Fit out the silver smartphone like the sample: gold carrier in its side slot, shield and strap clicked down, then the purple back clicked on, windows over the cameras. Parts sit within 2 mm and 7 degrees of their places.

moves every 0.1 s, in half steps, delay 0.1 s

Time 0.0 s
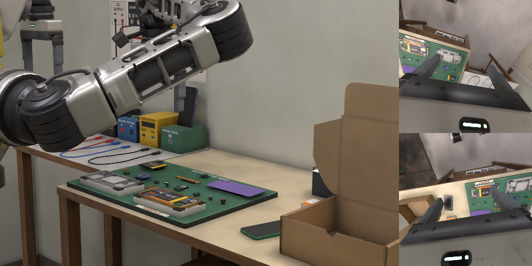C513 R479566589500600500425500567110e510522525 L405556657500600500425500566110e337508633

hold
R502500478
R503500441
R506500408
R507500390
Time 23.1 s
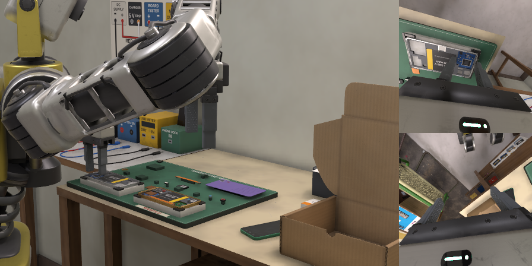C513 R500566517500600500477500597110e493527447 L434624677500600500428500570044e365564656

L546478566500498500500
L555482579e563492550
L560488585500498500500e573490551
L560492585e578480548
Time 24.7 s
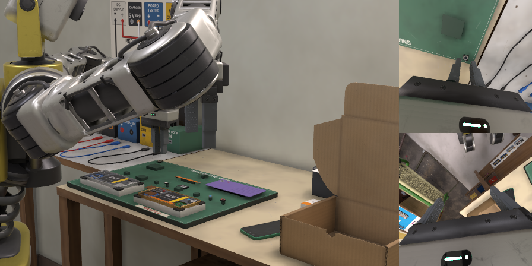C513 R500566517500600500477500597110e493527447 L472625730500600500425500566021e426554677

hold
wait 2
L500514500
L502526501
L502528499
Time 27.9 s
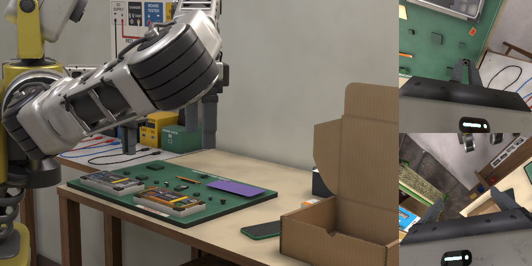C513 R500566517500600500477500597110e493528447 L448619699501600501428500569014e382561669

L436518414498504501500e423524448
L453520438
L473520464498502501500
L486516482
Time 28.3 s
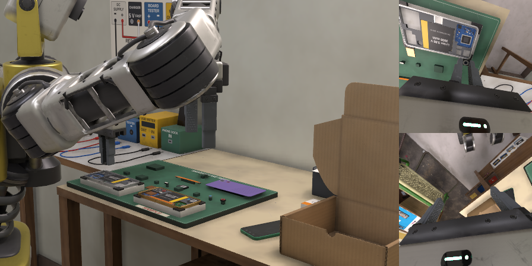C513 R500566517500600500477500597110e493527447 L438623685500600500429500570014e370564660

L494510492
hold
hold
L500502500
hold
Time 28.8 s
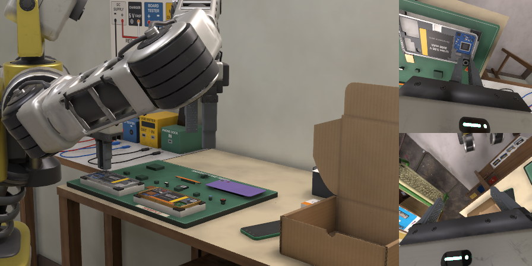C513 R500566517500600500477500597110e493527447 L437624684500600500429500571014e369564660

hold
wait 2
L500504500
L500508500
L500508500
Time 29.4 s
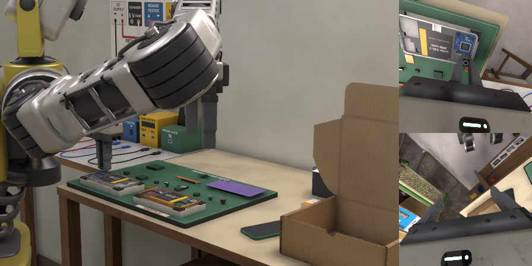C513 R500566517500600500477500597110e493527447 L437625684500600499429500571014e369564660

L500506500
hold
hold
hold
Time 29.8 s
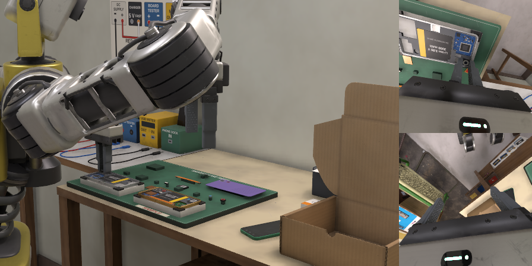C513 R500566517500600500477500597110e493527447 L437626684500600499429500571014e369564660

L500500500500500500505
hold
hold
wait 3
L500496500
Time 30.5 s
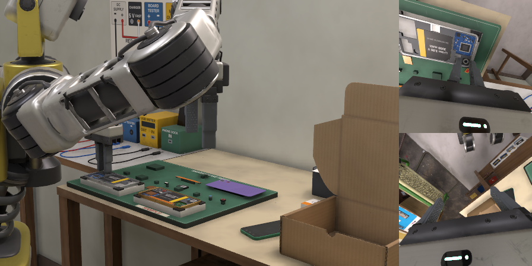C513 R500566517500600500477500597110e493527447 L437626684500600499429500571019e369564660

L505490497
L525482484
L548478467500500500497
L570480455e546494535
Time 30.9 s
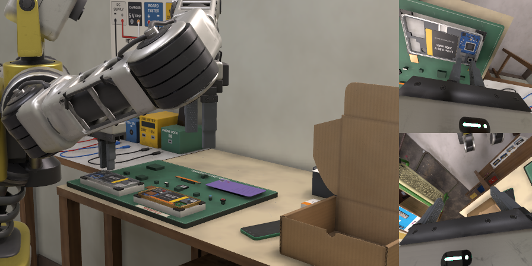C513 R500566517500600500477500597110e493527447 L442622681500600500429500571016e373563663

L583484446e565492542
L588488441500498500500
L589490439
L589494439
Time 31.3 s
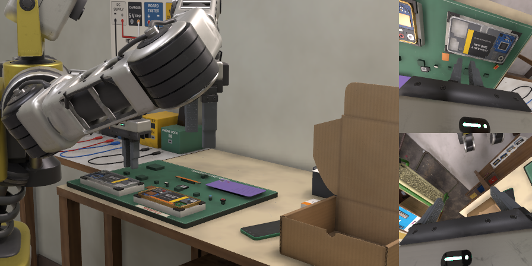C513 R500566517500600500477500597110e493527447 L461620668500600500429500570016e389559672

L591496439
L590498441
L589500439
L589500439
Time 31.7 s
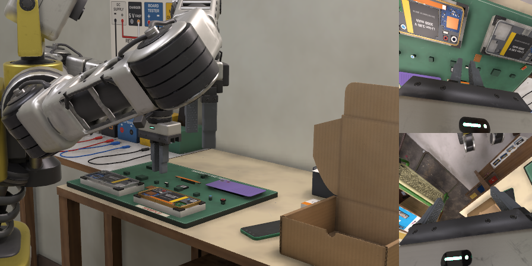C513 R500566517500600500477500597110e493527447 L481619655500600500429500570016e414551677

L588502441
L590506441501498498500e615476481
L590508441e609480473
L588512441e602488465
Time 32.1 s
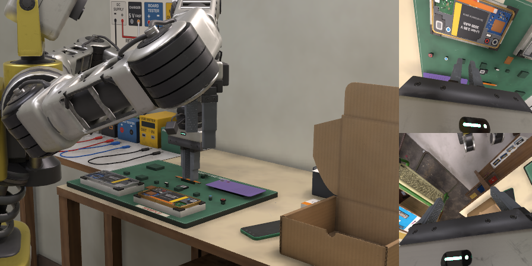C513 R500566517500600500477500597110e493527447 L500620641500600500428500569016e439546673

L583516444
L561516458
L535514476498500499500
L515510492
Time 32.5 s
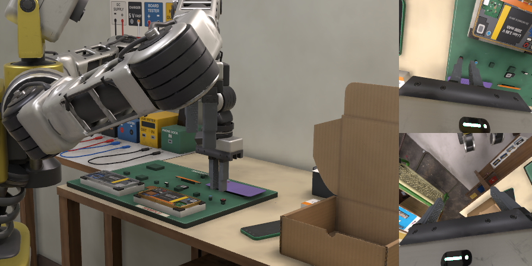C513 R501566517500600500477500597110e493527447 L514624632499600500428500569016e454546666

L507508498
L502504499
hold
hold
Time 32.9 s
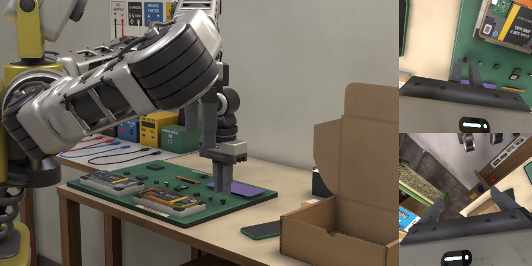C513 R500566517500600500477500597110e493527447 L514625631500600500428500569016e455547666

hold
hold
L500512500
L501522498
L499520498
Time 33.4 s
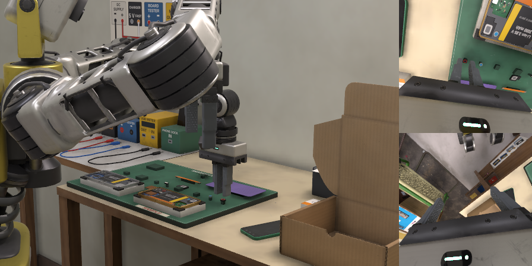C513 R500566517500600500477500597110e493527447 L514627631500600500428500569016e456548666

L500512500
L500508500
L500506500
L500504500
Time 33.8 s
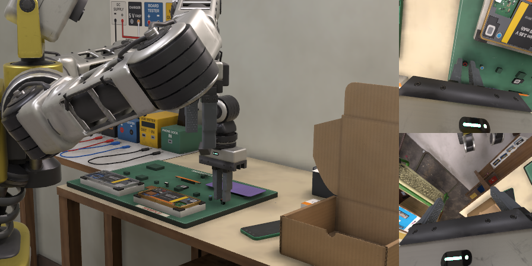C513 R500566517500600500477500597110e493527447 L514629631500600500428500569016e456549665

hold
hold
L500500500500498500495
hold
hold
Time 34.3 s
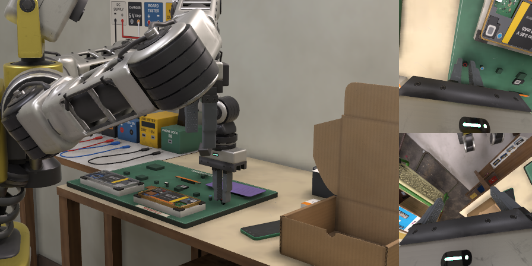C513 R500566517500600500477500597110e493527447 L514629631500600500427500569011e456549665

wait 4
L500500500500500500503
hold
L500500500500500500495
hold
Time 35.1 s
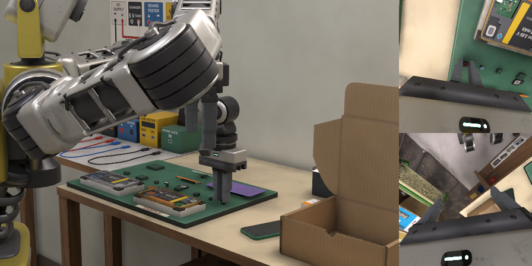C513 R500566517500600500477500597110e493527447 L514629631500600500427500569014e456549665

hold
L500500500500500500497
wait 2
L500492500
L500486500
L500478500
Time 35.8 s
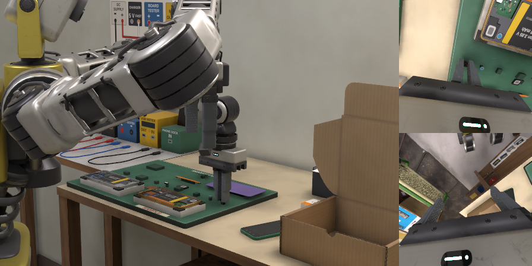C513 R500566517500600500477500597110e493527447 L514628631500600500427500569010e456548666

L495474503
L477474517
L452476531500502500500
L425478548e417492538
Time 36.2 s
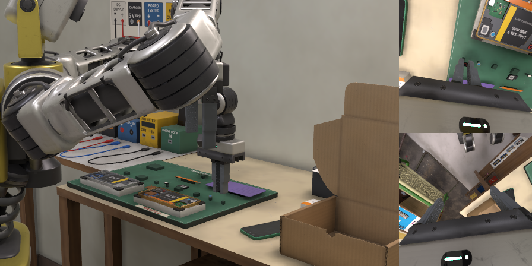C513 R501566517500600500477500597110e493527447 L511623634500600500427500569010e449547669

L407480560e394498540
L400486564e377508535
L397492566e373520524
L397494566
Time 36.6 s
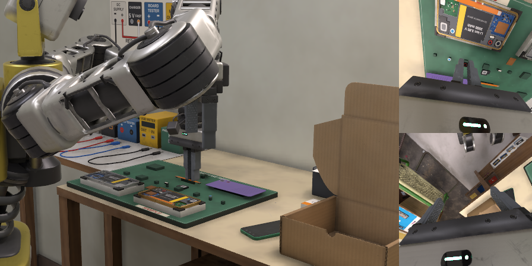C513 R500566517500600500477500597110e493527447 L491619647501600500428501569010e423548677

L397496566501502502500
L397500566
L397504568
L397506568500502500500
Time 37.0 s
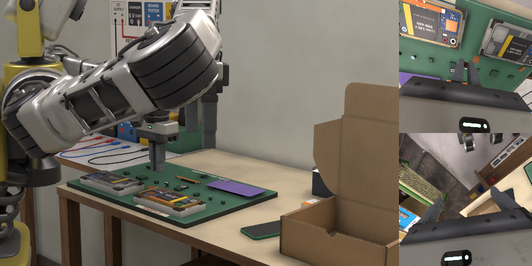C513 R500566517500600500477500597110e493527447 L469619661500600500428500570010e395557674

L399508566e391540452
L402514565e408536448
L409518561e427530449
L435518543
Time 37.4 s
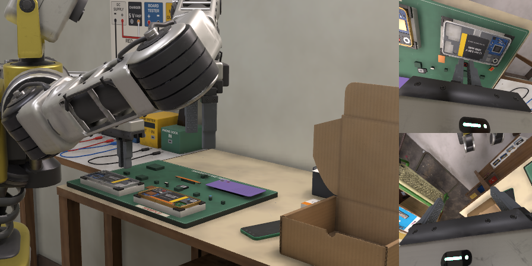C513 R500566517500600500477500597110e493527447 L447621675501600499429501570010e374565663

L463516523
L484512512
L494508507
L498504501
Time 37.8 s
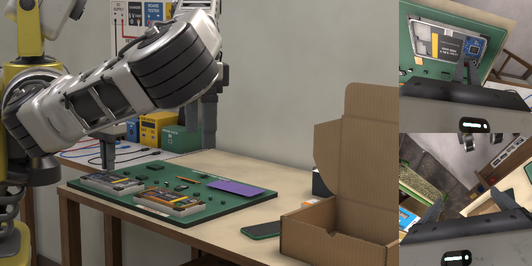C513 R500566517500600500477500597110e493527447 L440624680500600500429501570010e370565661

hold
hold
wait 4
L500504500
L500508500
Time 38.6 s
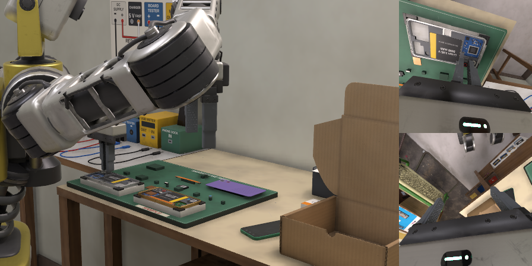C513 R500566517500600500477500597110e493527447 L440624680500600500429500570010e370565661

L500508500
L500506500
L500506500
hold
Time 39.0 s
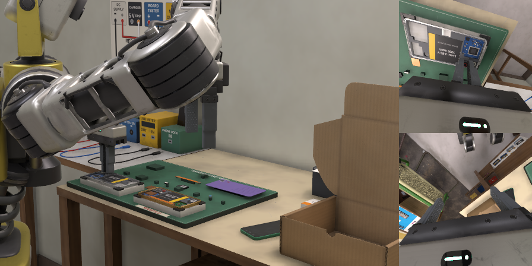C513 R500566517500600500477500597110e493527447 L440626680500600500429500570010e370565661

L500502500
hold
hold
L500500500500500500505
hold
